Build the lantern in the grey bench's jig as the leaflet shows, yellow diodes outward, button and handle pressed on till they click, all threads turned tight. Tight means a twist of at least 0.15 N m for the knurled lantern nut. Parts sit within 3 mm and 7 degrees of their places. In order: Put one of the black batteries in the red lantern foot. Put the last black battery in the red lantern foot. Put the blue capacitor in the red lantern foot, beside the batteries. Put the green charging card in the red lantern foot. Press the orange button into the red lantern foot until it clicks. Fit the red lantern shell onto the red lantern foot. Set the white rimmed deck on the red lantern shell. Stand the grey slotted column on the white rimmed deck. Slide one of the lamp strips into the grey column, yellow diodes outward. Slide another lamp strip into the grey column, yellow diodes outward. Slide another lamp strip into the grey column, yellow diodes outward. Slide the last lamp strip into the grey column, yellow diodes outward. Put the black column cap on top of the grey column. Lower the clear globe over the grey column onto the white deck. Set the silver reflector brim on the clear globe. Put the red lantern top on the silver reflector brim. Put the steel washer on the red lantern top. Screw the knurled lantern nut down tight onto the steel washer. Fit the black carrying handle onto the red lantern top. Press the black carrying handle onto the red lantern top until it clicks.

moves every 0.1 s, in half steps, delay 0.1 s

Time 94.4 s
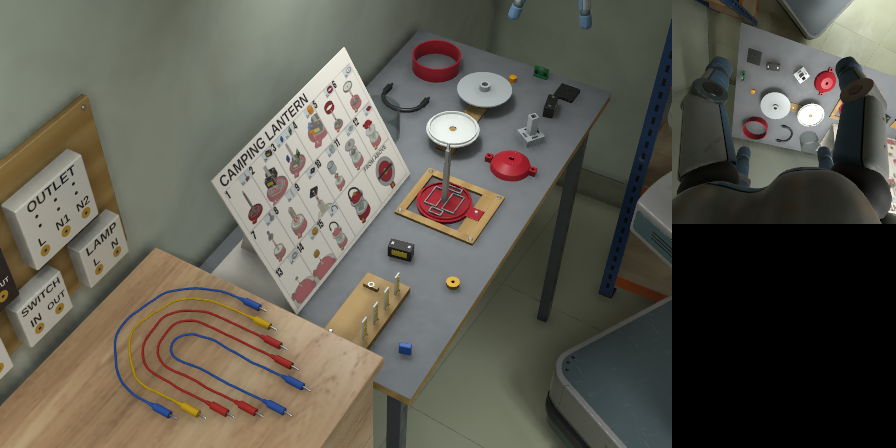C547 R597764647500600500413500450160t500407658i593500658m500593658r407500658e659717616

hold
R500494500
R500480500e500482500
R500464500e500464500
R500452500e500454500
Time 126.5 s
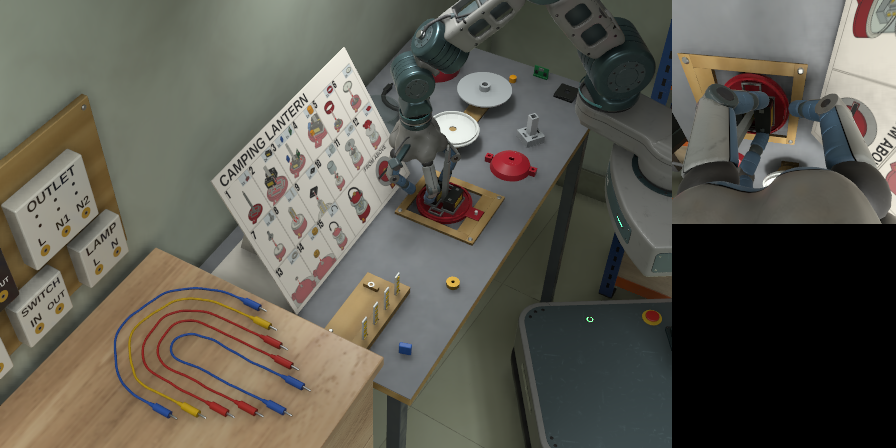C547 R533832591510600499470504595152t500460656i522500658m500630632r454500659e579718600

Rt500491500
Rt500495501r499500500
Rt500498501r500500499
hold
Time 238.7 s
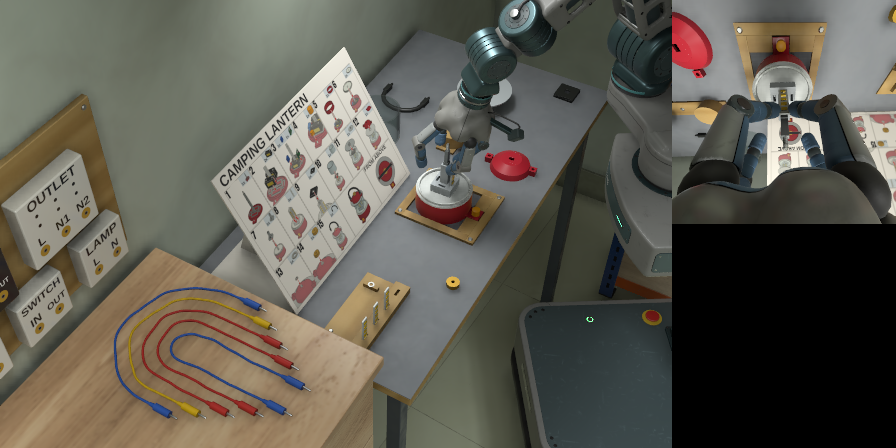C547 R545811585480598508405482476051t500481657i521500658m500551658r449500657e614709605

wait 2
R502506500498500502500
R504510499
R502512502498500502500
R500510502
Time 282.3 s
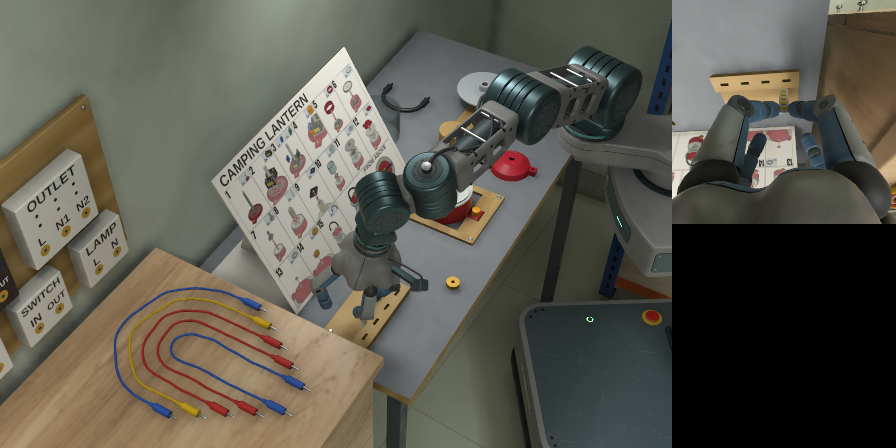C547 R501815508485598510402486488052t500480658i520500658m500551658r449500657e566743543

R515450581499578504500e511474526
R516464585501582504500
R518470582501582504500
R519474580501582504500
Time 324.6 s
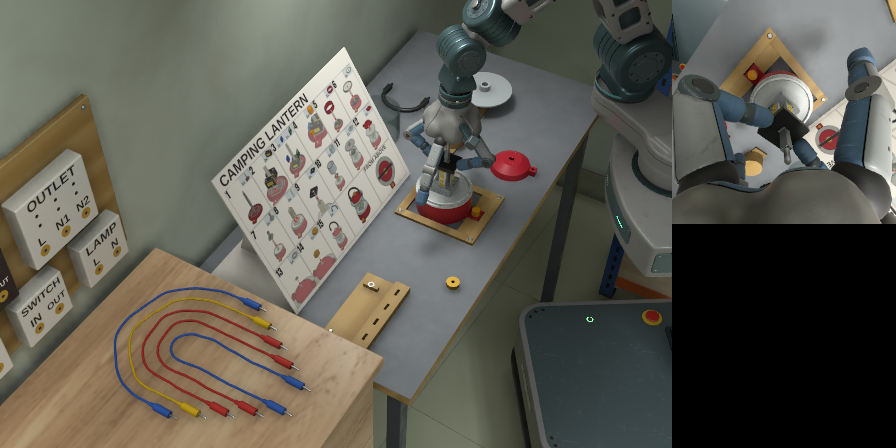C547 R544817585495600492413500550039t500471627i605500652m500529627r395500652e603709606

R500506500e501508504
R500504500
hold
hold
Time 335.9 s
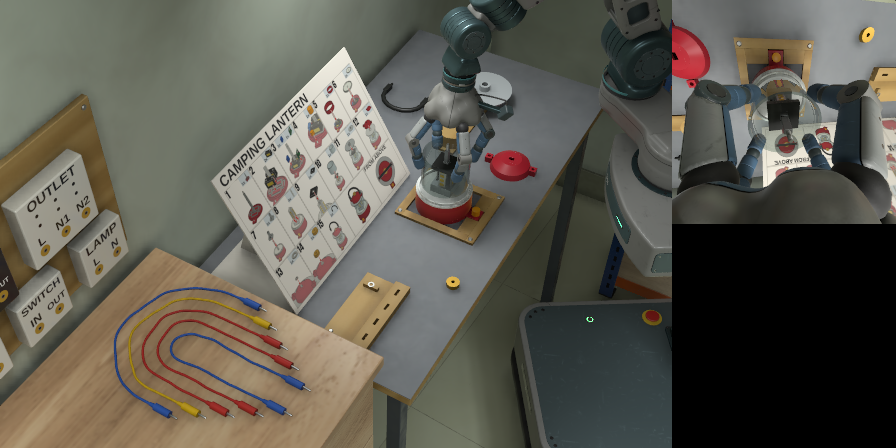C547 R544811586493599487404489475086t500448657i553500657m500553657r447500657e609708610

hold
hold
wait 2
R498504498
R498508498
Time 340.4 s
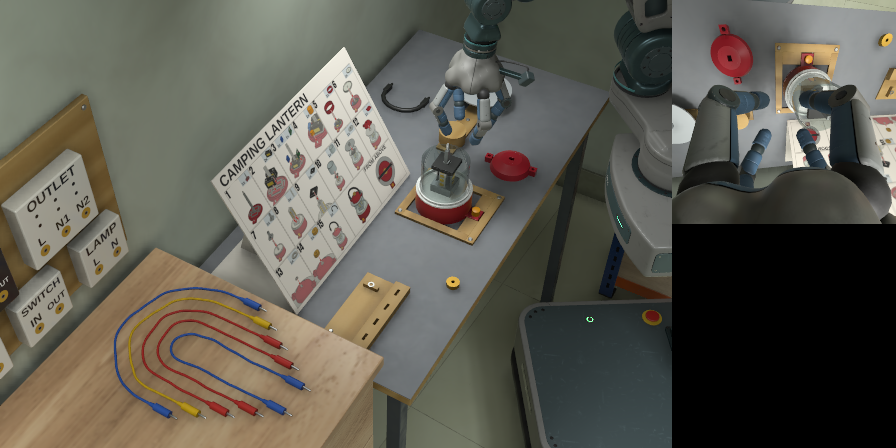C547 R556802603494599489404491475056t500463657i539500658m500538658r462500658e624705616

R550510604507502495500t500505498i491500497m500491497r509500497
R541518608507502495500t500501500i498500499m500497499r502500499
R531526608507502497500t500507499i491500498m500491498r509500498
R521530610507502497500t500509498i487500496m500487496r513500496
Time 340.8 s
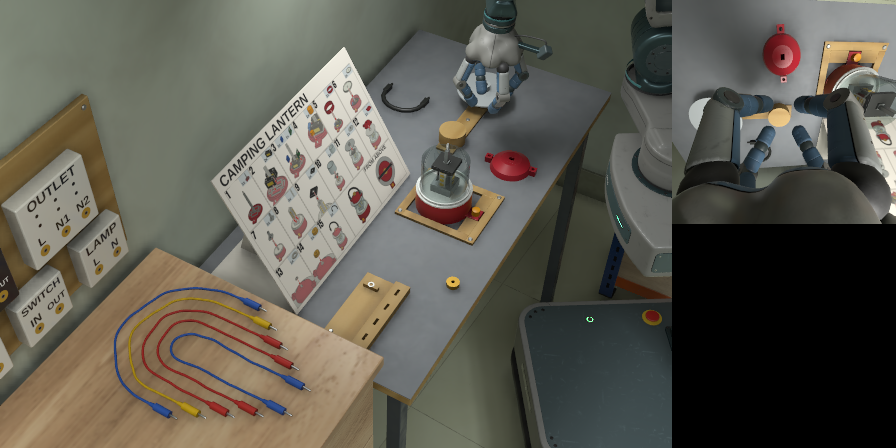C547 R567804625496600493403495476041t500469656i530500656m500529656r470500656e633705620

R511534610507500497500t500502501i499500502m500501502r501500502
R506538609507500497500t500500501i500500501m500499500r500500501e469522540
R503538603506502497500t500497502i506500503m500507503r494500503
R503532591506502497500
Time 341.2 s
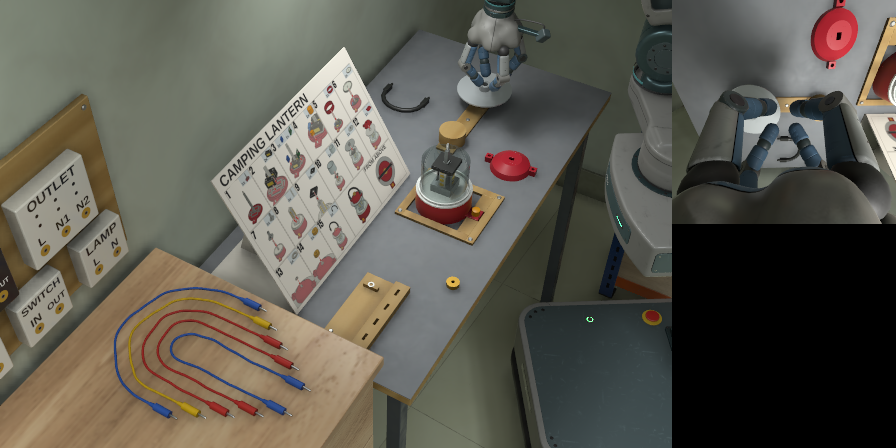C547 R571811648499600497403498476032t500473657i525500656m500524656r475500656e628707627

R500524565r497500501
R499516539t500499500
R501506518
hold
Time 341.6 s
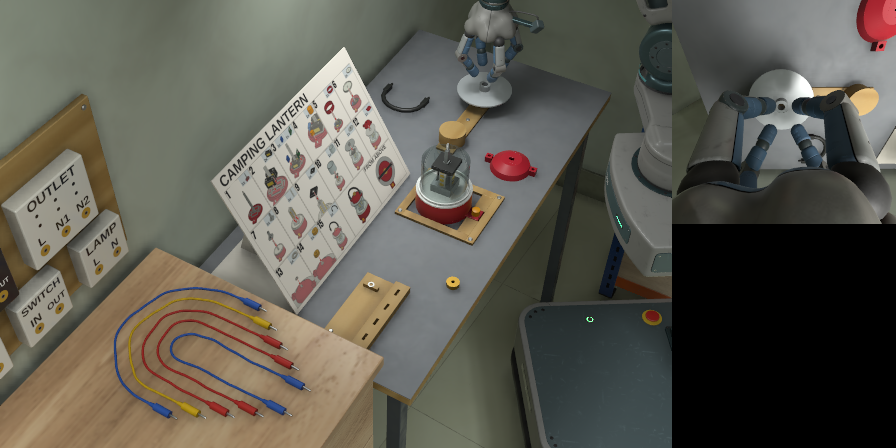C547 R571817662500600499403500477037t500472657i528500657m500528657r472500657e623711633

R498500500
hold
hold
hold
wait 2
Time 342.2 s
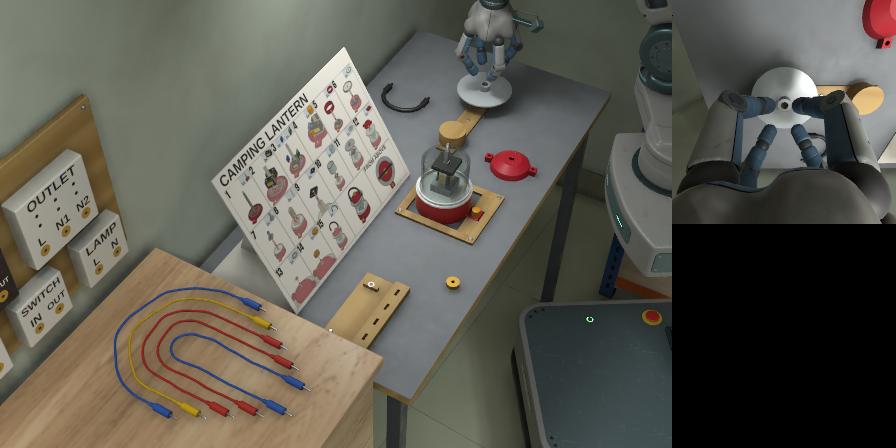C547 R571817663500600500403500477037t500471657i528500657m500528657r472500657e623711634

R500514500500502500500
R498530498500504500500
R498542498500504500500
R498544498500504500500
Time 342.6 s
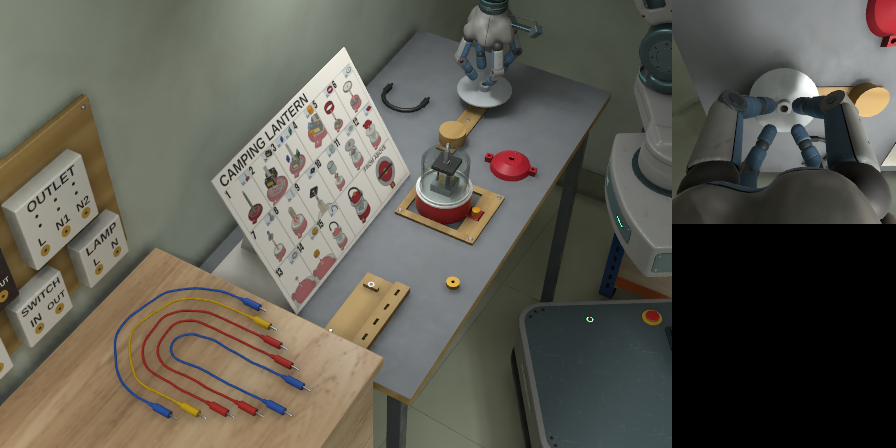C547 R571821663500600500402500478037t500471657i528500657m500528657r472500657e622712634

R500536498
R500524500
R500510500
hold
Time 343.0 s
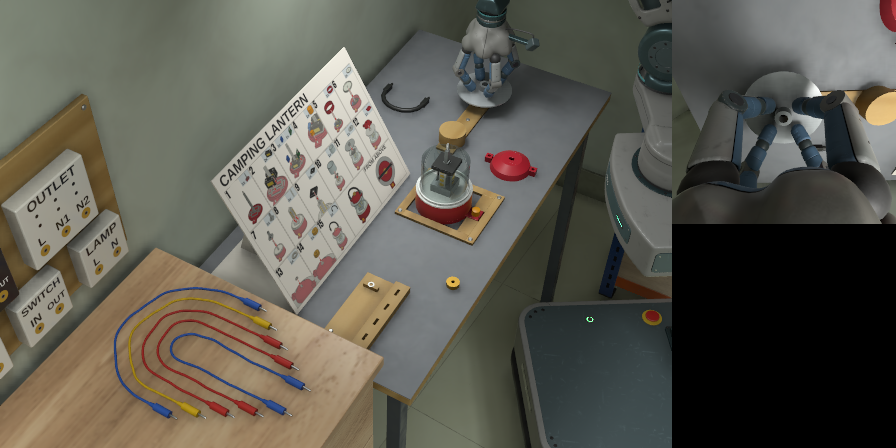C547 R571828663500600499402500480037t500471657i528500657m500528657r472500657e618715636

hold
Rt500511500i489500500m500489500r511500500
Rt500503499i496500499m500496499r504500499
Rt500507497i488500495m500488495r511500495
R500502500t500511494i482500491m500482491r518500491
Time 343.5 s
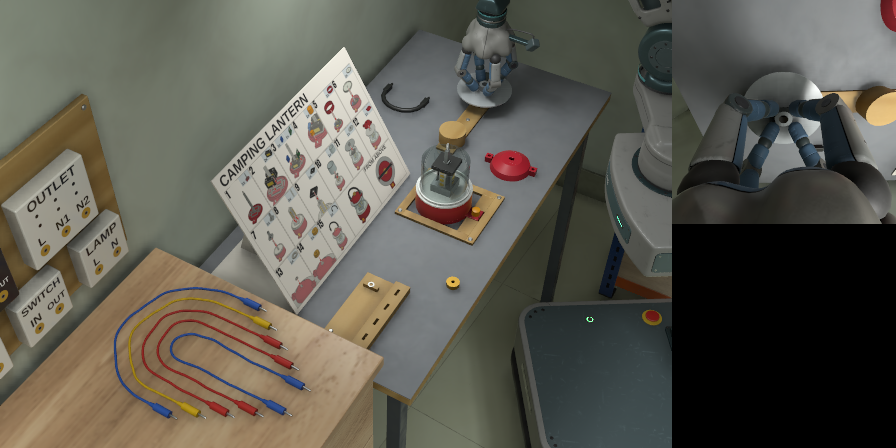C547 R571828663500600500402500480026t500477657i522500657m500522657r478500657e618715636

Rt500512495m500482492
Rt500510497m500486494r515500494
hold
hold
hold
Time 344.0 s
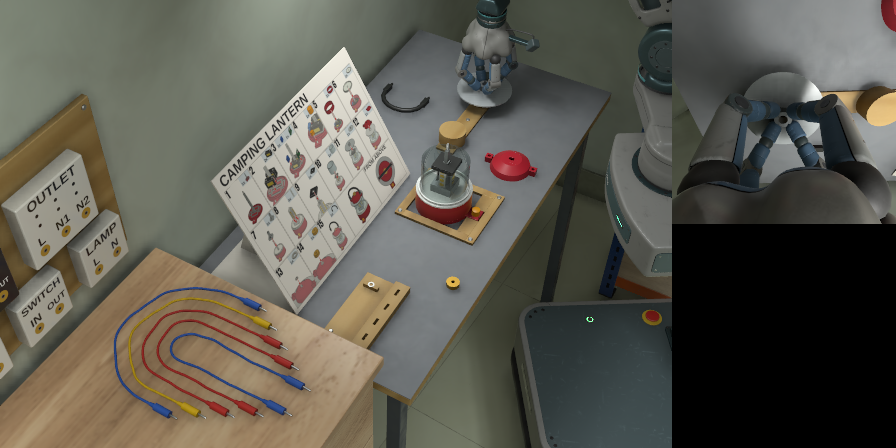C547 R571828663500600500402500480019t500480656i518500655m500517655r481500655e618715636

R500482498r515500493
R498460490
R487440466
R478430437
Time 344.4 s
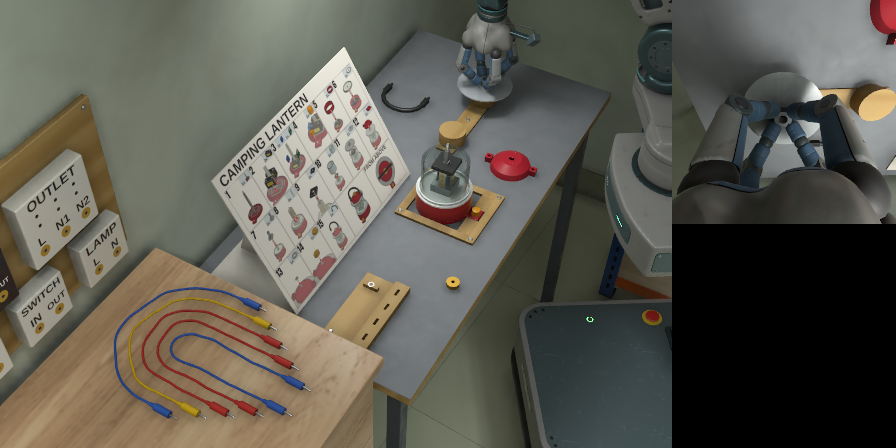C547 R571823662500600500402500480019t500480656i518500655m500517655r481500656e620713635

R469432412500498500500
R464440397
R461448389500498500500
R460450387500496498500
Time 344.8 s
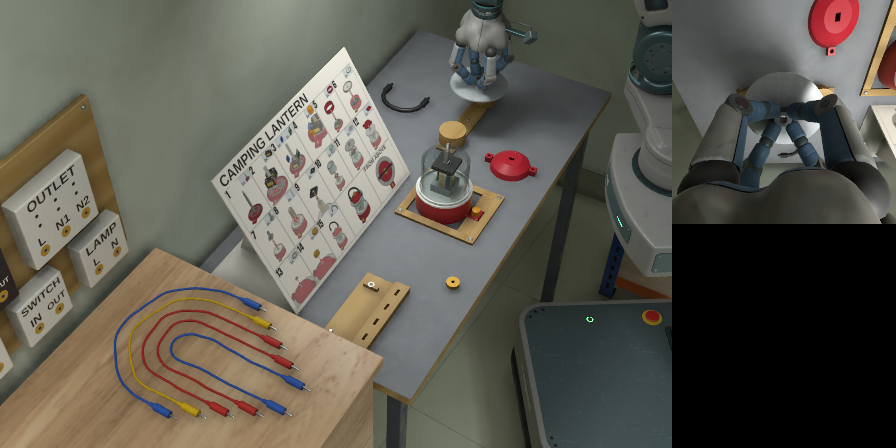C547 R564809643499600500402500479019t500480656i518500655m500517655r481500656e624708625

R460450387
R460450387498496500500
R460450385
R460452385
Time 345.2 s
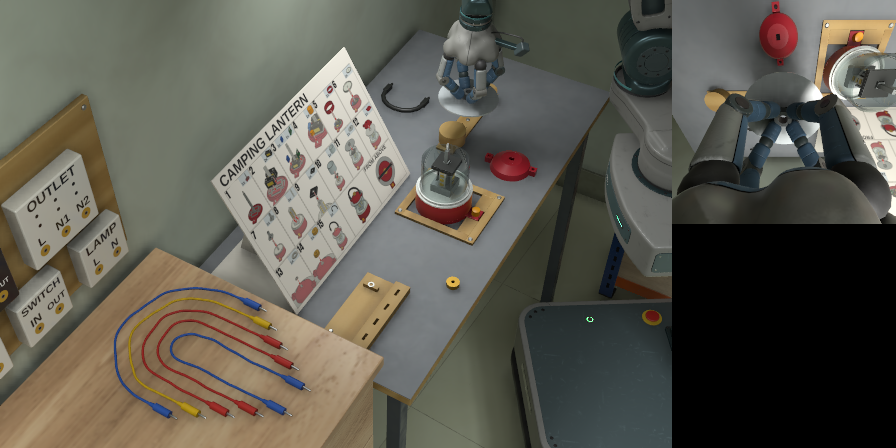C547 R556798619500600500403500476019t500480656i518500655m500517655r481500656e623705618

R460452385500496498500e469504475
R461458389
R466480396498498500500
R466504407498498500500
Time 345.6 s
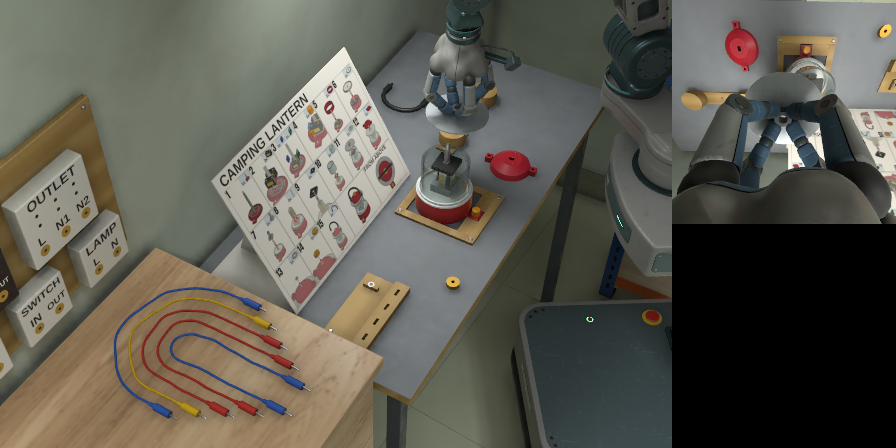C547 R548789596500600501403500475019t500480656i518500655m500517655r481500656e617706612

R479524443
R492532481
R502522500
R500508502
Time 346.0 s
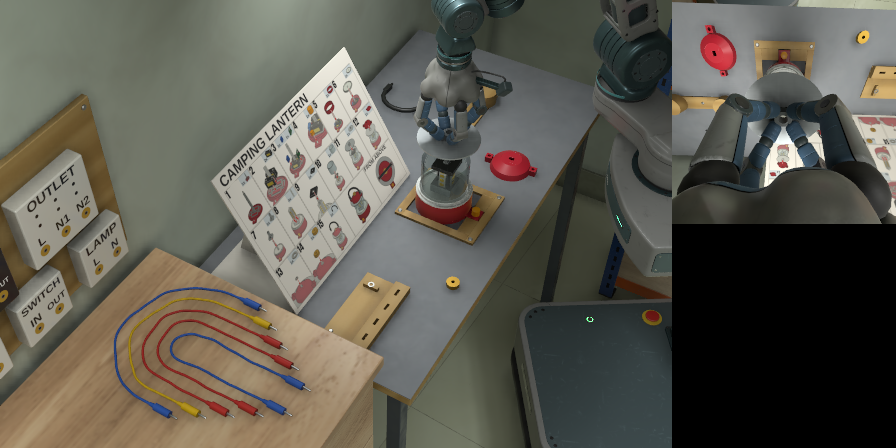C547 R544794586501600500403501474019t500480656i518500655m500517655r481500656e609707607

hold
hold
hold
hold
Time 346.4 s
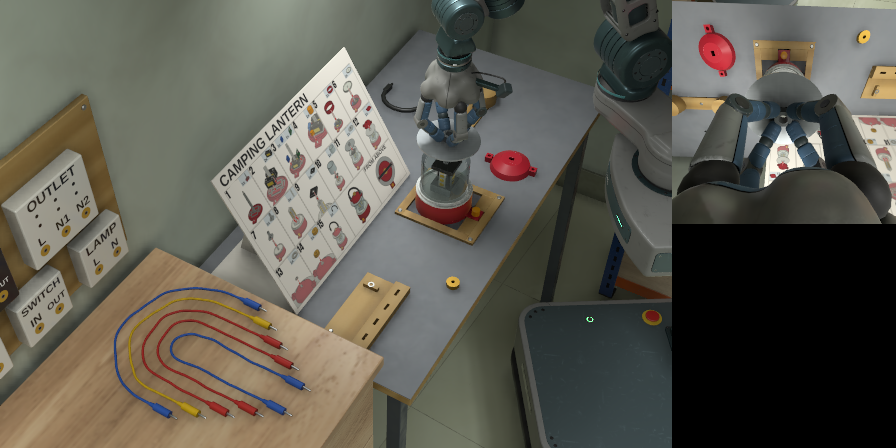C547 R544794586500600500403500474019t500480656i518500655m500517655r481500656e609707607

Rt500510495i486499494m500487494r516499492
hold
hold
R500502498504500499500
R498504498506500497500
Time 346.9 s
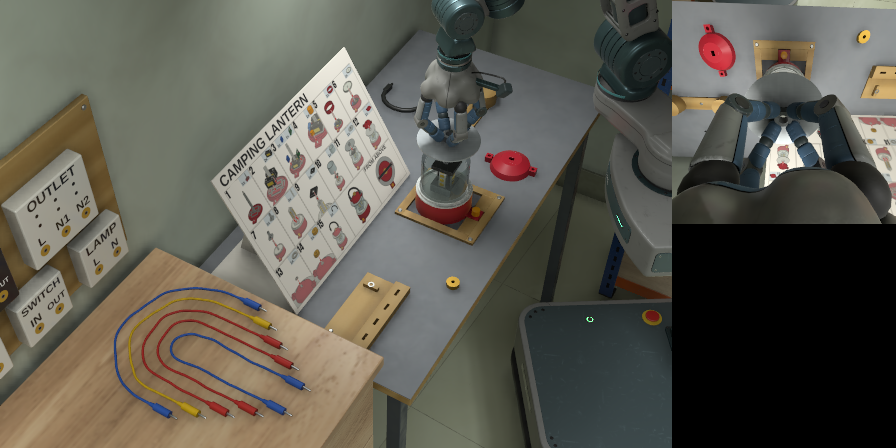C547 R544794586500600500403500474019t500480656i518500656m500517656r481500656e609707607

hold
R498502500
R500504500
R500510500
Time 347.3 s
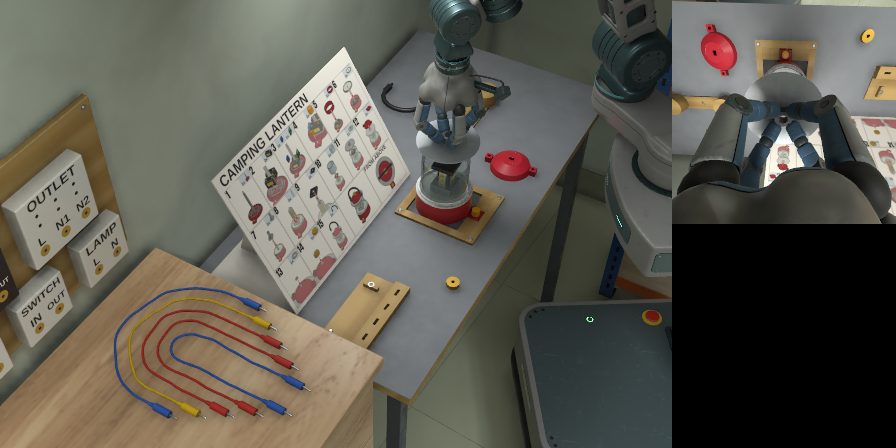C547 R544795586502600502403502474019t500480656i518500656m500517656r481500656e608707606

R500518500
R500524500
R500518500
R500510500
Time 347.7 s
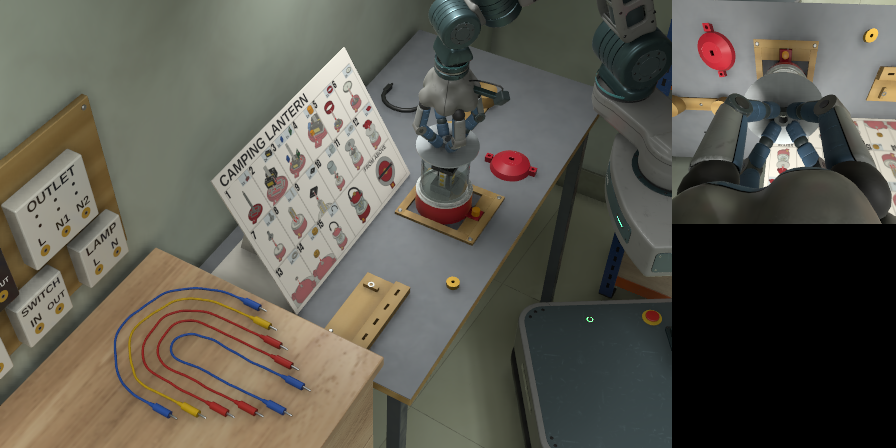C547 R544798586502600502403502474019t500480656i518500656m500517656r481500656e607708605

R500506500
R500506500
R500506500
R500504500
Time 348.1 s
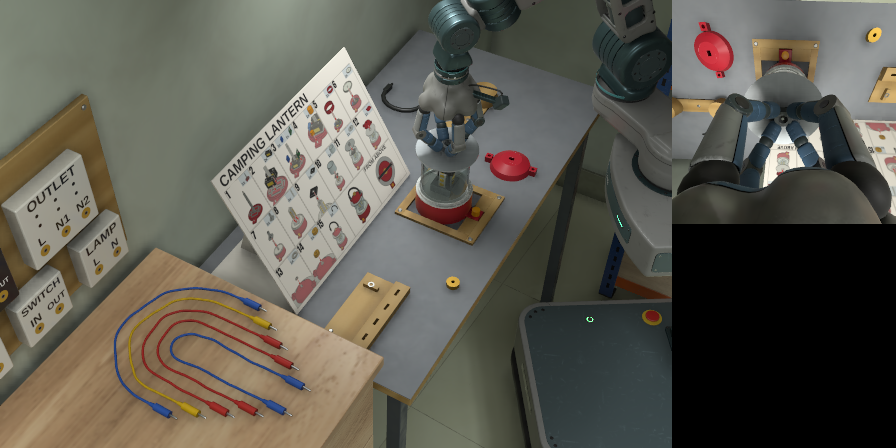C547 R543800585502600502403502474019t500480656i518500656m500517656r481500656e606708605

R500502500
hold
hold
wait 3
R500506502496500503500
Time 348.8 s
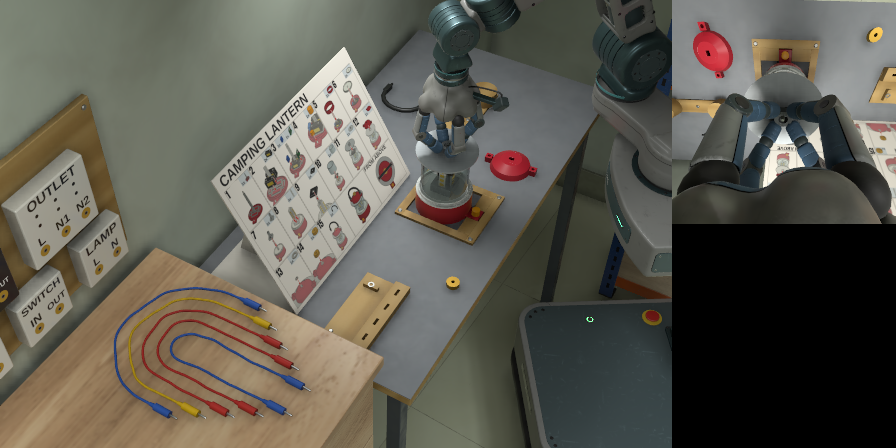C547 R543801585502600502403502474019t500480656i518500656m500517656r481500656e606708605

R500512502493500503500
R502518502
R500520500
R500518500
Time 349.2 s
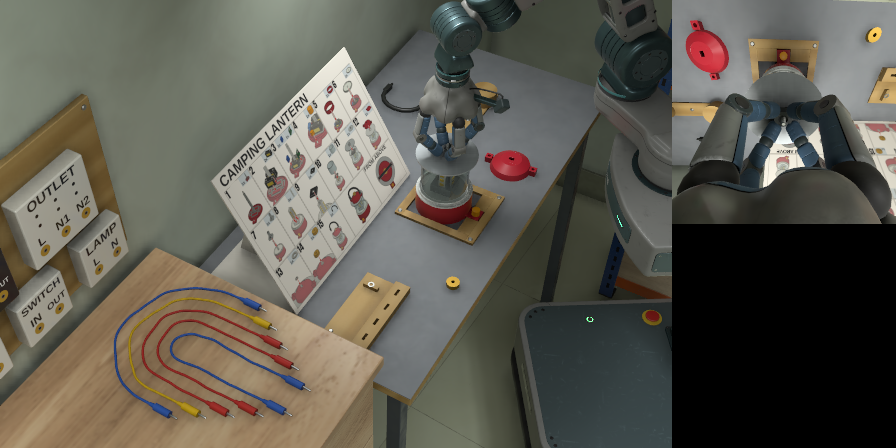C547 R544804586500600499403500474019t500480656i518500656m500517656r481500656e606708606

R500512500
R500508500
R500506500
R500506500
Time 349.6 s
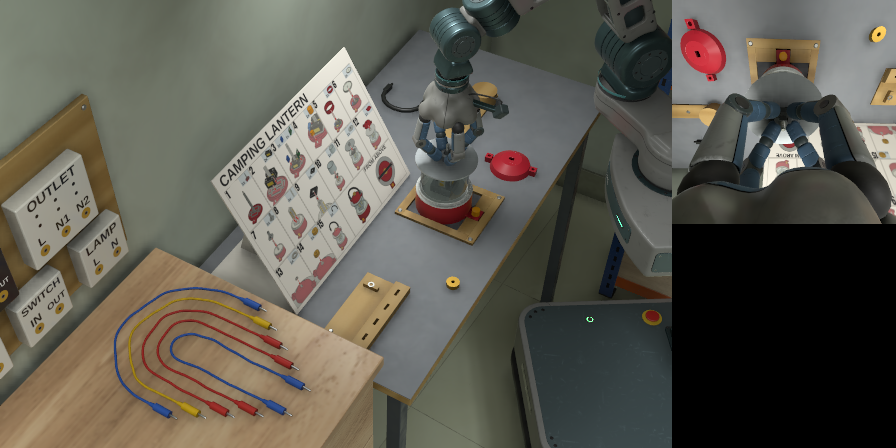C547 R544806586500600499403500474019t500480656i518500656m500517656r481500656e605709606

hold
Ri485499493r516499492
hold
hold
hold
R500502500
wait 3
Rt500505498i493500496m500494497r508500496
Rt500501500i499500500m500501500r499500500
Rt500498500i502500500m500502500r498500500
Rt500496500i504500500m500504500r496500500
Rt500489500i513500500m500512500r489500500
Rt500475501i527500500m500526501r475500501
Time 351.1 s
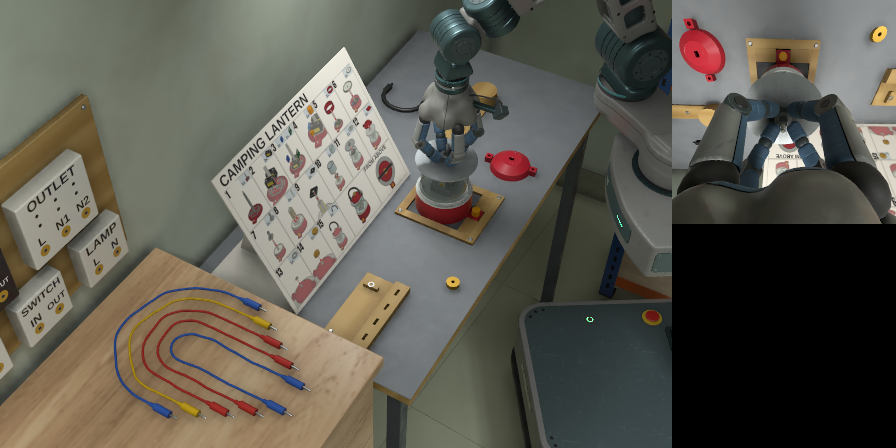C547 R544807586500600499403500474023t500478656i520500656m500520656r479500656e605709606

Rt500468501i534500501m500533501r462500500
Rt500464499i525500501m500526501r462500499
Rt500471497r469500497
Rt500481497r486500499
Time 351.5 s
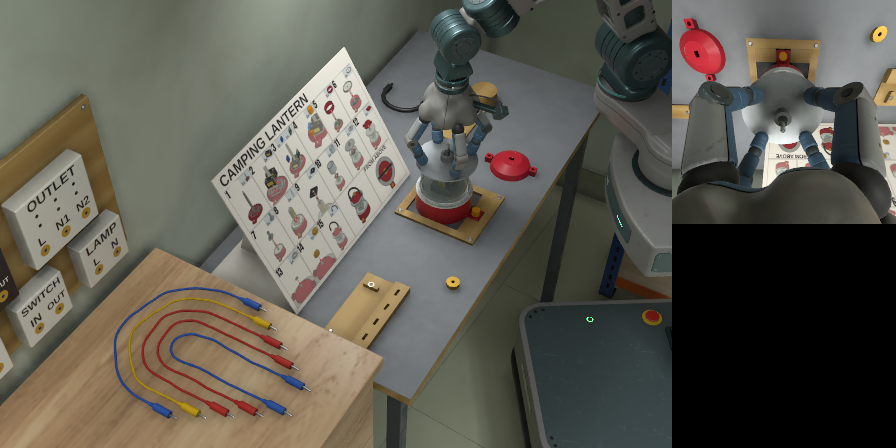C547 R544807586500600499403500474084t500446657i550500657m500549657r447500657e605709606

Rt500503501i503500500m500504500r504500501
Rt500513503r511500502
Rt500514503i503500500m500501500r511500502
hold
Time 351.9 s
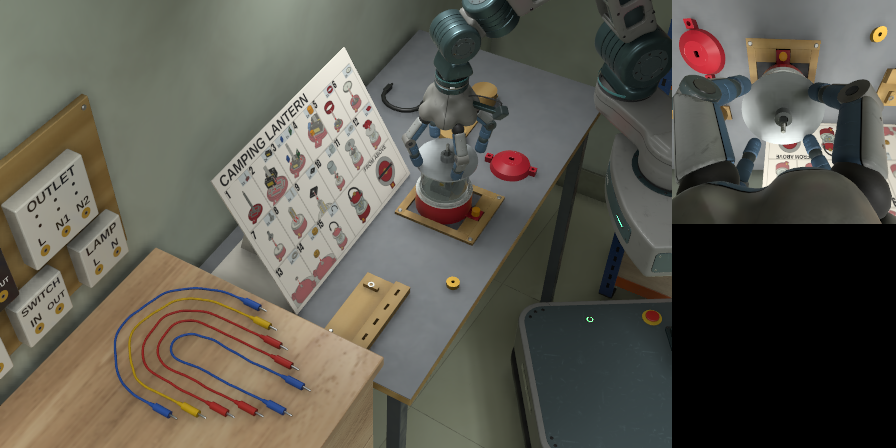C547 R544807586500600499403500474100t500437656i555500657m500555657r438500656e605709606

Rt500503500
Ri498500500m500498500
Rt500504499i492500499m500493499r506500499
Rt500507499i488500499m500488499r511500499
Rt500506499i491500499m500491499r508500499
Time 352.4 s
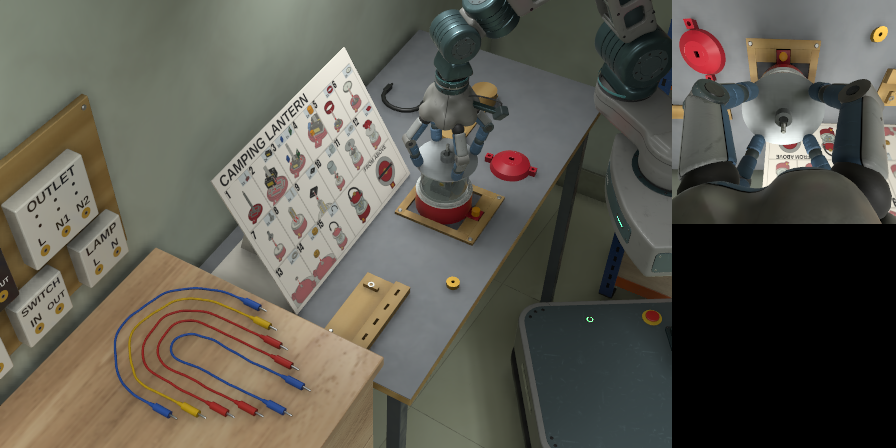C547 R544807586500600499403500474091t500444657i555500657m500554657r445500657e605709606

Rt500504500i495500500m500494500r506500500
R500490500t500503500i502500500m500496500r503500500
R500474500i504500501m500498500r502500500
R504460501t500502500i504500500r501500500
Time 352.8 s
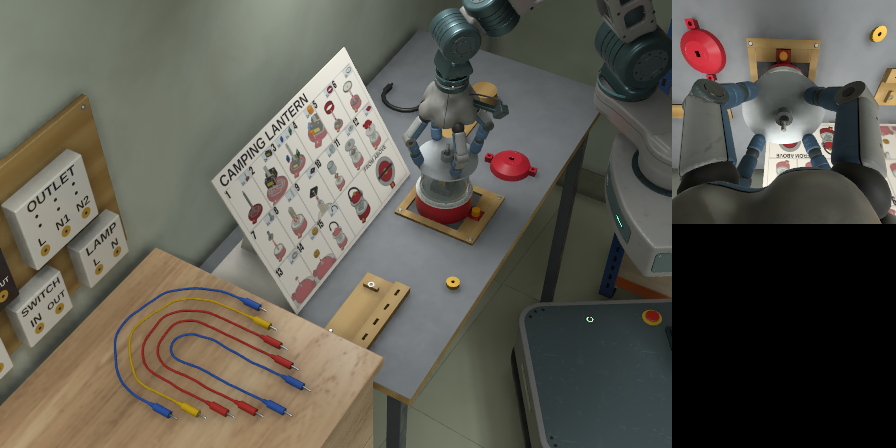C547 R544806586500600499403500474091t500444657i548500657m500553657r446500657e605709606

R512448508i504500500m500499500r500500499
R530452521500498500500t500499500i505500500m500503500r498500500
R556464540t500499500
R577488555m500503500
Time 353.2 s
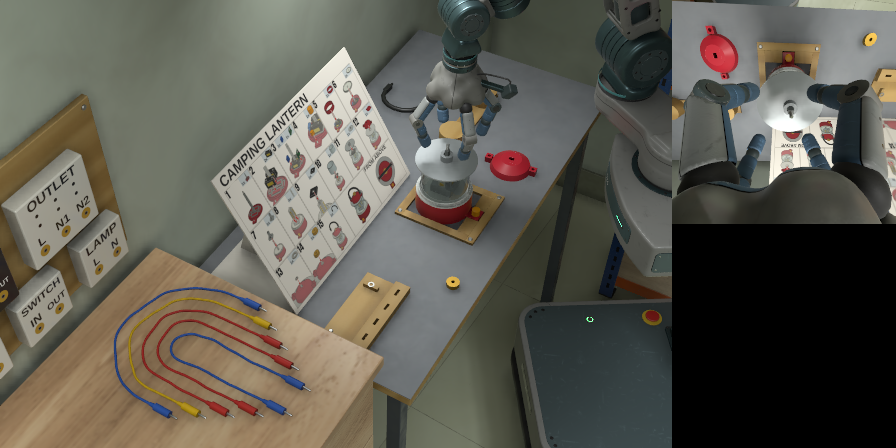C547 R548796589500600499404499473089t500445657i553500657m500553657r446500657e612706608

R587510563500498500500
R587532563
R584548559502496498500
R577566555
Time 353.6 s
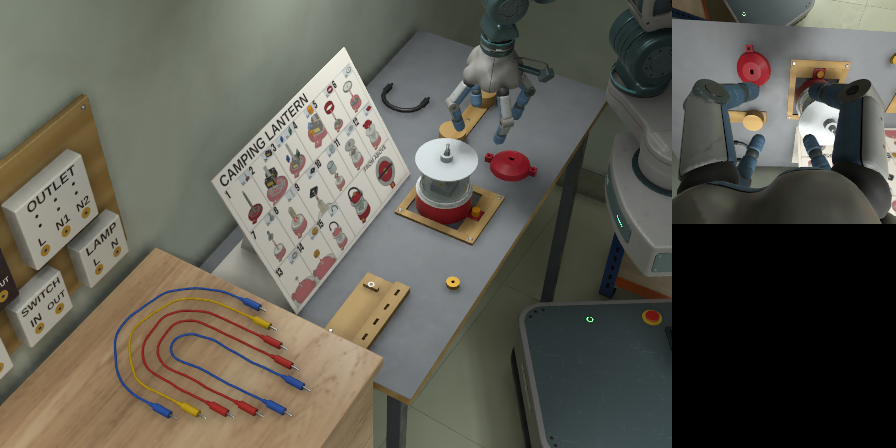C547 R566800602499600499404499472092t500445657i555500657m500555657r445500657e629704615

R566580549500498498500
R552588537500498500500
R533590524e472510501
R516576511502498500500e463516499
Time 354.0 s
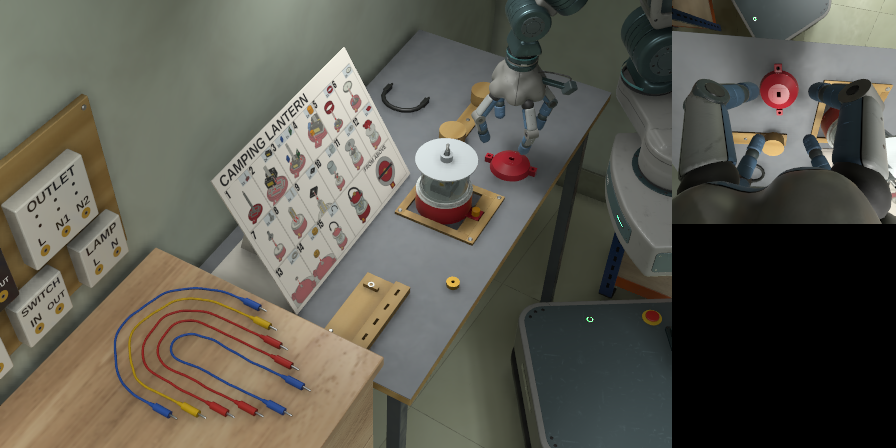C547 R579817611500600499405499470092t500444657i555500657m500555657r445500657e634704617

R507552505
R500528500500500500500
R500512500
hold
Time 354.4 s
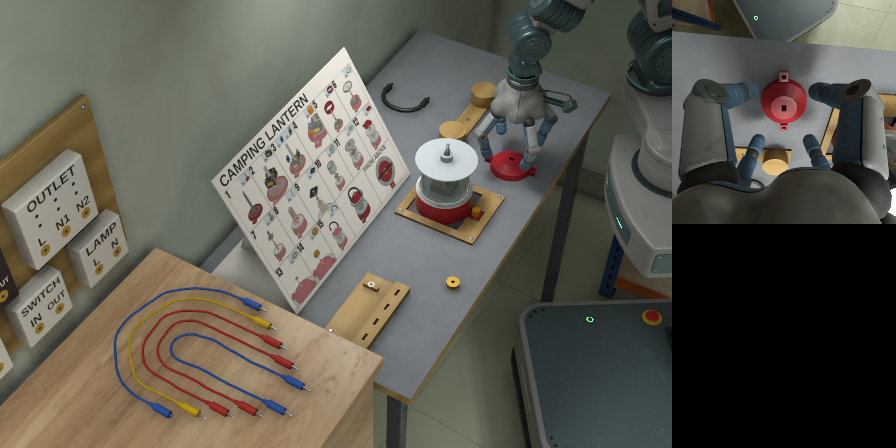C547 R580827611500600500405500470092t500444657i555500657m500555657r445500657e627707616

hold
hold
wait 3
R500512500
R498528500
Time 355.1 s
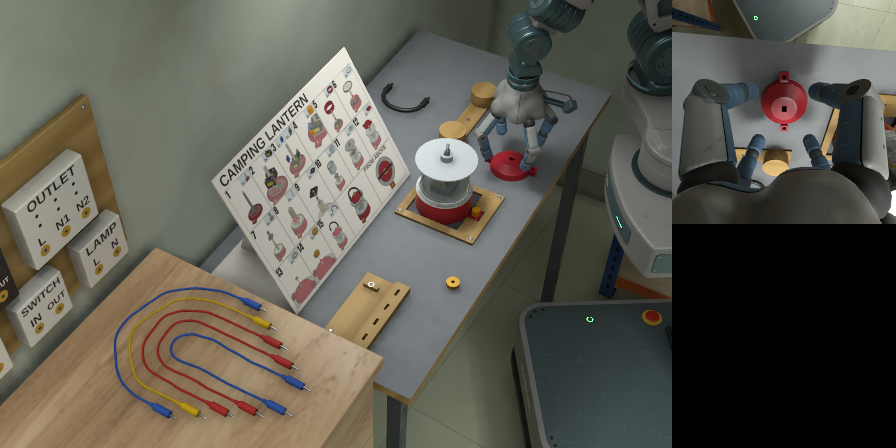C547 R580827612500600499405500470092t500444657i555500657m500555657r445500657e627707616

R498542498
R498546498
R500536500
R500524500
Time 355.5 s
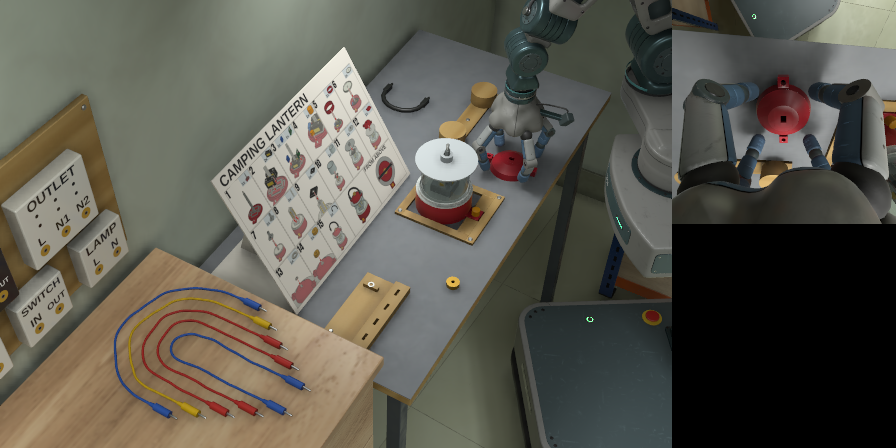C547 R580836611500600499405500470092t500444657i555500657m500555657r445500657e619709616

hold
R500504500
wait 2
Rt500512500i489500500m500489500r511500500
Rt500506499i491500499m500491499r509500499
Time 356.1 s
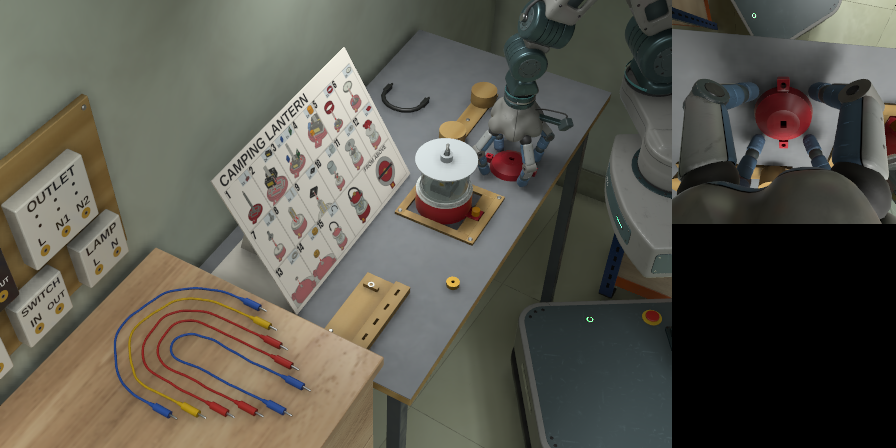C547 R580837611500600500405500470092t500444657i555500657m500555657r445500657e616710615

Rt500513498i481500497m500481497r519500497
Rt500518496i473500493m500473493r528500493
hold
hold
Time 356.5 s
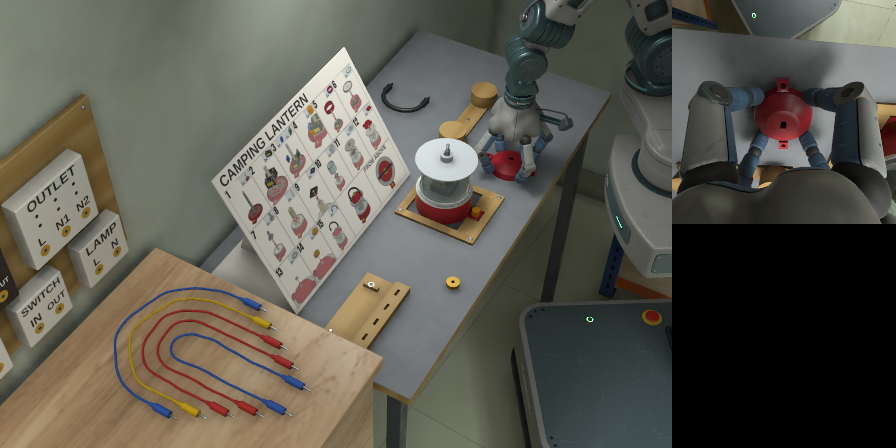C547 R580837611500600500405500470072t500454656i545500657m500544657r454500657e616710615

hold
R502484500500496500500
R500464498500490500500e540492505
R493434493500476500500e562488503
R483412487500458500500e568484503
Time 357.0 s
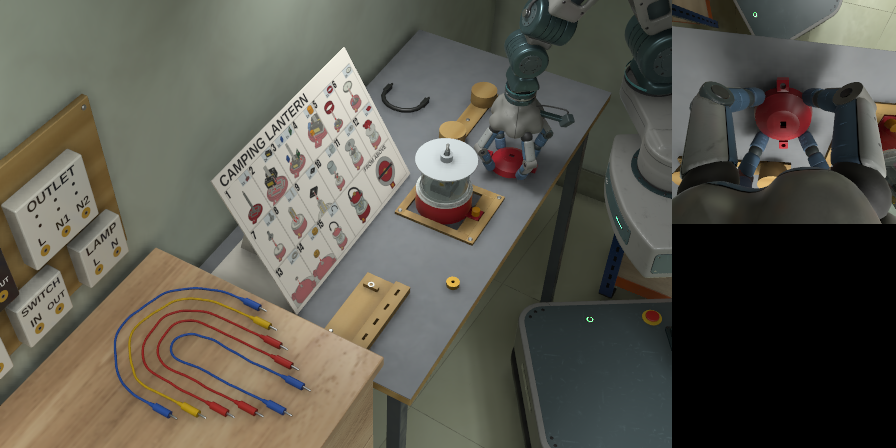C547 R580834611500600500406500467072t500454657i545500657m500544657r454500657e620709615

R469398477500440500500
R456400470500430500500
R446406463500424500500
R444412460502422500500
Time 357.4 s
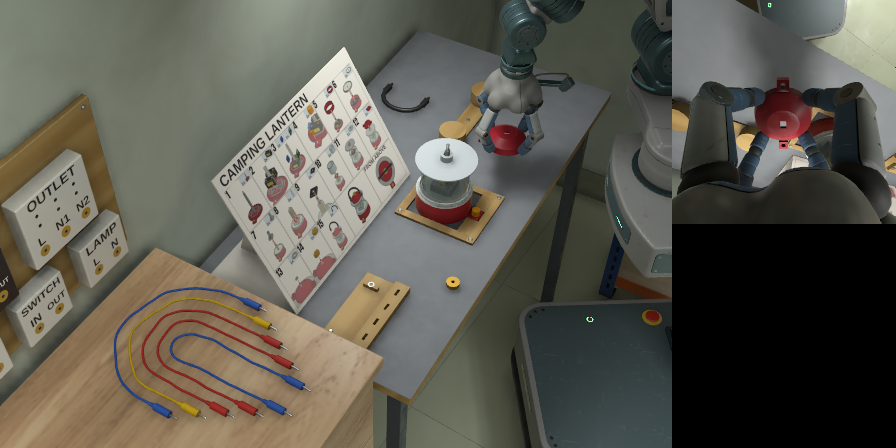C547 R574814607499600500426499433071t500454657i545500657m500544657r454500657e632706616

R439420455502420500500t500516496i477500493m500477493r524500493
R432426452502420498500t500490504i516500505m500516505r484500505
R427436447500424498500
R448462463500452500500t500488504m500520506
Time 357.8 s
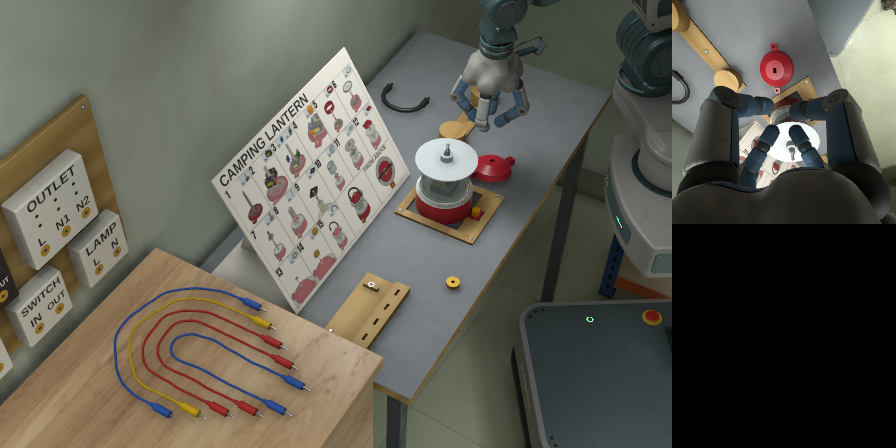C547 R561797598500600500474500404037t500468654i524500651m500524651r476500652e627705614

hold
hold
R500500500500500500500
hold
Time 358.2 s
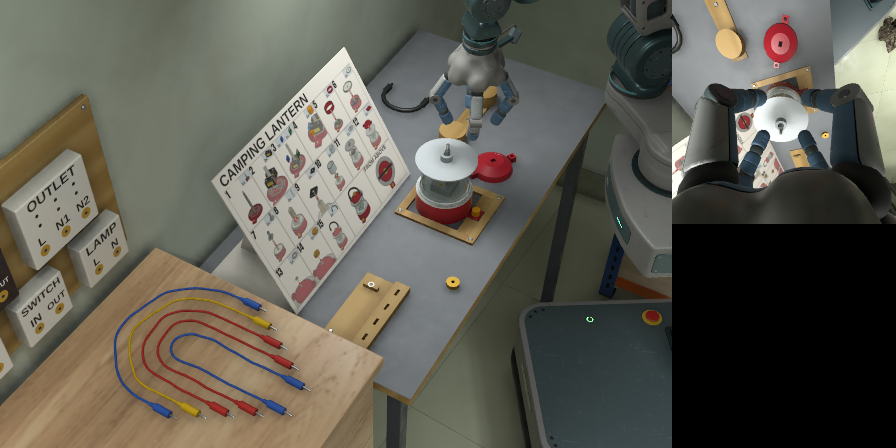C547 R555792594500600500495500400068t500457658i543500657m500543657r456500658e622706612

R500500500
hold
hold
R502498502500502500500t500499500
